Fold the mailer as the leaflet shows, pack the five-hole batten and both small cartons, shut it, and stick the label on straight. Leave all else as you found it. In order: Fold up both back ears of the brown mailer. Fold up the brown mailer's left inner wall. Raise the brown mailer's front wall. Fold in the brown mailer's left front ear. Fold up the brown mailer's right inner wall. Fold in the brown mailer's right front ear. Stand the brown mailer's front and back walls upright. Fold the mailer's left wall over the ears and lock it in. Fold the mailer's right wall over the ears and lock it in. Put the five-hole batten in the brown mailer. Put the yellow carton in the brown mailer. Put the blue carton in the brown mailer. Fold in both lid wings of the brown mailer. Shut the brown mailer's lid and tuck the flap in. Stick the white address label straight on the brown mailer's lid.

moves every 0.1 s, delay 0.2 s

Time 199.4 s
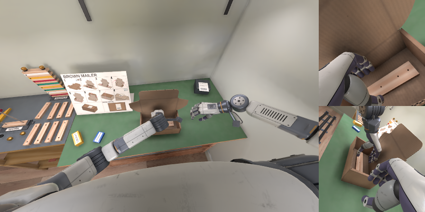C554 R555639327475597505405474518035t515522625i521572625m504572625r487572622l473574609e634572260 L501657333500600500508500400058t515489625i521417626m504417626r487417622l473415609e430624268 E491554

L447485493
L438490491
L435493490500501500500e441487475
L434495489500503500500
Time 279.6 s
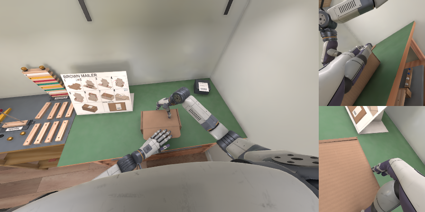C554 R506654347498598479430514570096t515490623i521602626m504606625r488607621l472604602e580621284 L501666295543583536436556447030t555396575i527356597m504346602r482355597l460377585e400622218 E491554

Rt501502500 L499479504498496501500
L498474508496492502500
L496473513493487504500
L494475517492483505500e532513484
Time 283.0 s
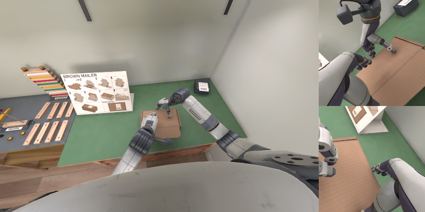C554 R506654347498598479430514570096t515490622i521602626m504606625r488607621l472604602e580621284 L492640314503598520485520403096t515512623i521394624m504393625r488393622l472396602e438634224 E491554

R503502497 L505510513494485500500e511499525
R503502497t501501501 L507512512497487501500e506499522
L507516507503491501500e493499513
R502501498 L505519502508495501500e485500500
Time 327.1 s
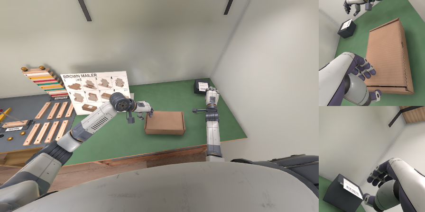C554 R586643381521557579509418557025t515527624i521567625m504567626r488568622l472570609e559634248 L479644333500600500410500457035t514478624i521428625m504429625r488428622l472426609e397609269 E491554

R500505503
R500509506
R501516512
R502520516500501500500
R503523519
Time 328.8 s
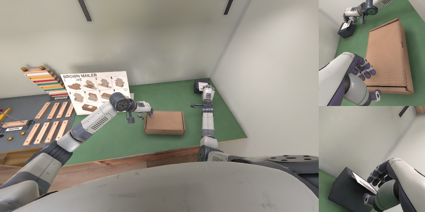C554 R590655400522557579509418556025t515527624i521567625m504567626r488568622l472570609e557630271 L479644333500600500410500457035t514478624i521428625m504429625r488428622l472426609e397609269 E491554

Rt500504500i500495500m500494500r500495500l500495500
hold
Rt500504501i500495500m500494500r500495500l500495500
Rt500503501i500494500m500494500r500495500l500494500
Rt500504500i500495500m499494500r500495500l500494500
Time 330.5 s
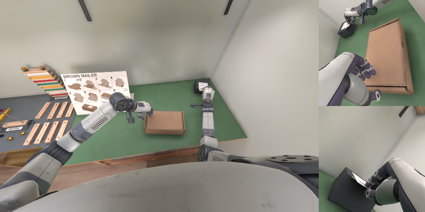C554 R590655400522557579509418556001t515537625i521553626m504553626r487549622l472549610e557630272 L479644333500600500410500457035t514478624i521428625m504429625r488428622l472426609e397609270 E491554

Rt501514495i499493497
R500501500
R500499499t502516495i499491497m500494497r500496498
R499495497
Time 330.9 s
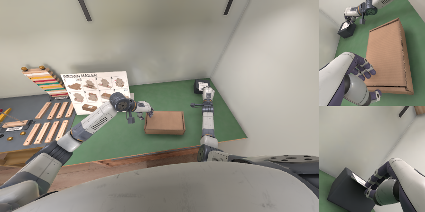C554 R590655400522556579509418556000t515538625i521553626m504553626r488549623l472549610e557630272 L479644333500600500410500457035t514478624i521428625m504429625r488428622l472426609e397609270 E491554

R498489494t502517494i499490496m501493497
R497481489t502518493i499489495r502494497
R496475485t502518493i499487495
R496470483t502518493i499487495m500494497r501498499
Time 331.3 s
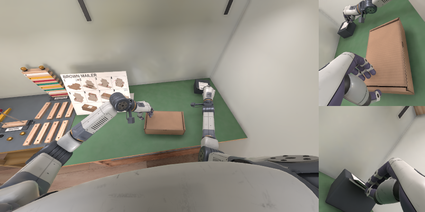C554 R589652399522557579509418557000t515540624i521552626m504551625r487548622l472549610e557631270 L479644333500600500410500457035t514478624i521428625m504429625r488428622l472426609e397609269 E491554

R496467482
R495465479t502519492m500493496
R493463476
R487466472
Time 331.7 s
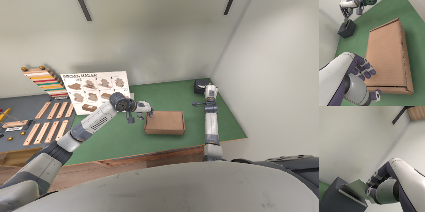C554 R588641392522557579509418557000t515541624i521552626m504551626r488544620l472549610e560633261 L479644333500600500410500457035t514478624i521428625m504429625r488428622l472426609e397609269 E491554

R477473469499499500500
R466483467497498499500
R456491466497496499500
R450496465497496499500e480500464
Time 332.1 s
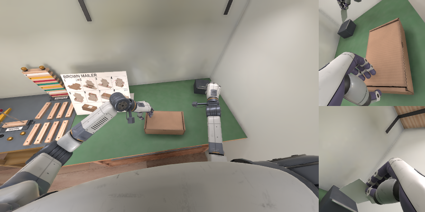C554 R581628381521558579509419557000t515541624i521552626m504551626r488545620l472549610e561634250 L479644333500600500410500457035t514478624i521428625m504429625r488428622l472426609e397609269 E491554

R448499464496496499500e483499464
R446499464496496499500e492497465
R447499464496495499500e501495467
R447499465496495499500e507494471 L500499500
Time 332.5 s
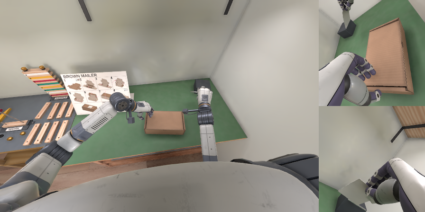C554 R562627367519562577505422562000t515541624i521552626m504551626r488545620l472549610e555634236 L479644333500600500410500457035t514478624i521428625m504429625r488428622l472426609e397609269 E491554

R448499465496495499500e512494475
R447499464496496499500e518495482
R447499464497496499500e523496489
R447499464497495499500e524498497
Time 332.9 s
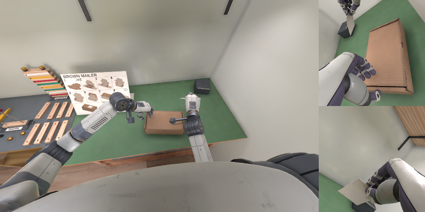C554 R541626353515565574500425566000t515541624i521552626m504551626r488545620l472549610e555632224 L479643333500600500410500457035t514478624i521428625m504429625r488428622l472426609e397609270 E491554

R449499466496495499500e520499504
R455499470496496499500e515500509
R466499477497497499500t502518492i499486494e510501511
R479500486e507502509
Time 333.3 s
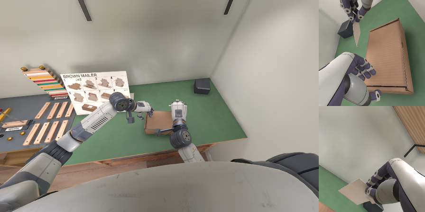C554 R520626339512568572495428569000t515541624i521552626m504551626r488545620l472549610e563631222 L478643333500600500410500457035t514478624i521428625m504429625r488428622l472426609e397609270 E491554

hold
R498501499
hold
R500500500
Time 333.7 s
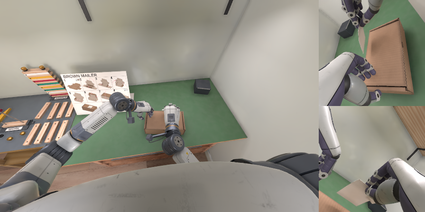C554 R513626334511570571493429570000t515541624i522551626m504551626r488545620l472549610e566631225 L479643333500600500410500457035t514478624i521428625m504429625r488428622l472426609e397609269 E491554

R500500500
R500504500500501500500e501500502
R499508499500502500500e503500504
R499513498500504500500e506501508
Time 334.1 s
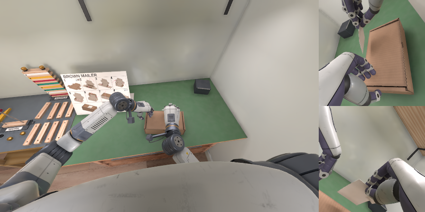C554 R513626334511570571493429570000t515541624i522551626m504551626r488545620l472549610e566631225 L479643333500600500410500457035t514478624i521428625m504429625r488428622l472426609e397609269 E491554

R499515498500504499500e508501511
R499515499e509501512
R499513499499501500500e509500510
R500511498
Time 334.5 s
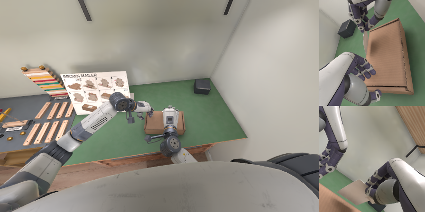C554 R512631333515569570496429571000t515541624i522551626m504551626r488545620l472549610e568632227 L479643333500600500410500457035t514478624i521428625m504429625r488428622l472426609e397609270 E491554

R500510495
R500511491
R499511488501500500500
R500513487502500500500
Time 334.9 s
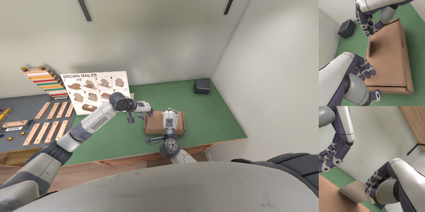C554 R512636331515570570496430571000t515541624i522551626m504551626r488545620l472549610e571631228 L479643333500600500410500457035t514478624i521428625m504429625r488428622l472426609e397609269 E491554

R500514487504500500500
R500516488505500500500
R499517488507500500500
R499517490508500500500
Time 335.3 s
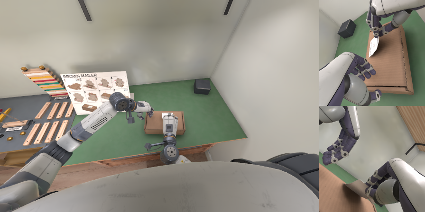C554 R512640327515567572496427568000t515541624i522551626m504551626r488545620l472549610e573630225 L479643333500600500410500457035t514478624i521428625m504429625r488428622l472426609e397609269 E491554

R499517491509500499500
R500514494507500499500
R500510496505500500500
hold
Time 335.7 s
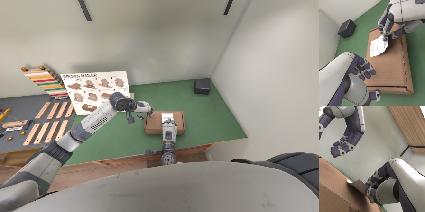C554 R512647323515558580496420559000t515541624i522551626m504551626r488545620l472549610e576629225 L479643333500600500410500457035t514478624i521428625m504429625r488428622l472426609e397609269 E491554

hold
hold
L506501502
Rt502518493i497486494m501493497r500498499 L514502504500501500500
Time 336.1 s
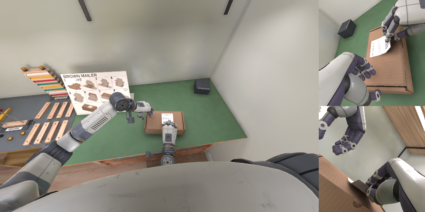C554 R512648323515557581496418558000t515541624i522551626m504551626r488545621l472549610e576629225 L479643333500600500410500457035t514478624i521428625m504429625r488428622l472426609e397609270 E491554

L526502508500502499500
L534503510500502499500
L540503512500502499500
L543503512501503499500
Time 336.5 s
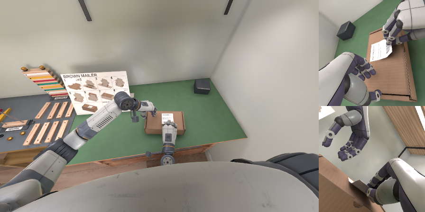C554 R512648323515557581496419558000t515541624i517551625m504551626r488545621l472549610e576629225 L485644335501600500409501458035t514478624i521428625m504429625r488428622l472426609e401610272 E491554

L542504512
L538505510501502500500
L532506507500501500500
L527507504
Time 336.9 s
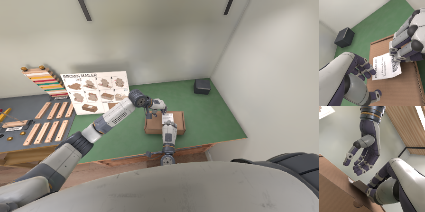C554 R512648323515557581496419558000t515541624i517551625m504551626r488545621l472549610e576629225 L501646339501600501408501461035t514478624i521428625m504429625r488428622l472426609e414611280 E491554

L521509501
L516510500
L510511500
L506510500
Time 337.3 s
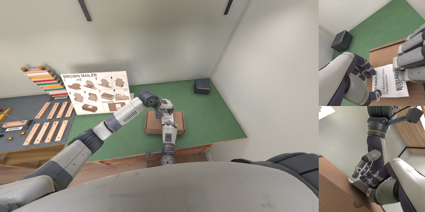C554 R512648323515557581496419558000t515541624i517551625m504551626r488545621l472549610e576629225 L511649341501600500408501462035t514478624i521428625m504429625r488428622l472426609e424612283 E491554

L502508500
Rt502518493i503486494m500494497r501498499 L501506500t501500500
hold
hold
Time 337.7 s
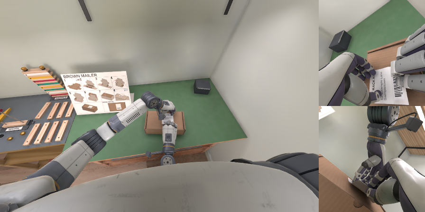C554 R512648323515557581496419558000t515540624i517551625m504551626r488545621l472549610e576629225 L514651341501600501408502462036t514479624i521428625m504429625r488428622l472426609e426613283 E491554

Rt500519492i497490495m501495497 Lm500499500
hold
Lt502498500
Rt500509497i500494498m500497499 Lt502498500
